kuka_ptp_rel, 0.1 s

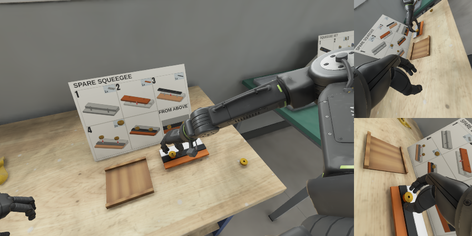R joints 111 49 -135 122 58 -27 44, 455 -132 933, -1 -1 -100, 68 73 -2, 34, tips 13 16 105, 20 62 105, 6 63 105, -8 34 54, -18 33 48. L joints 116 100 -118 138 97 -56 -19, 342 270 1011, 0 0 -100, -57 82 0, 34, tips 12 -16 104, 20 -62 105, 5 -62 105, -8 -34 56, -18 -33 50. Torso joints 747. Base. Head -20 43. Camera 130 -29 1423, 69 -25 -68, -34 -94 0

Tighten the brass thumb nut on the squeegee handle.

R: PTP_REL {A1 0.79, A2 -1.13, A3 -1.42, A4 -1.72, A5 15.93, A6 2.17, A7 -18.69}
R: GRIP(34.5)
R: SET_ring({ring_x 0.0, ring_y 0.5, ring_z 1.1})
L: PTP_REL {A1 0.01, A2 0.00, A3 0.02, A4 0.05, A5 -0.03, A6 -0.01, A7 0.07}
